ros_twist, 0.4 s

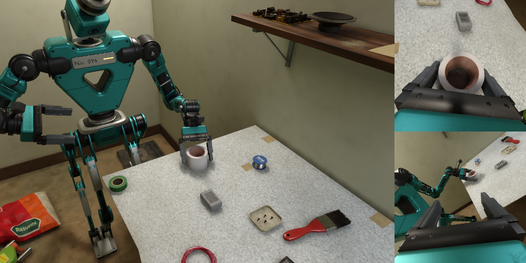R 341 -153 245, 3 94 -33, 90 -17 -39, 94. L 445 238 31, 70 -26 -66, -34 -94 0, 94. Camera 1145 -181 694, -72 43 -55, 51 86 1

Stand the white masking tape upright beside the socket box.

right_twist: {linear: {x: 0.000, y: 0.000, z: 0.000}, angular: {x: 0.00, y: 0.00, z: 0.00}}
right_gripper: {position: 0.094}
left_twist: {linear: {x: 0.000, y: 0.000, z: -0.001}, angular: {x: 0.00, y: 0.00, z: 0.00}}
left_gripper: {position: 0.076}
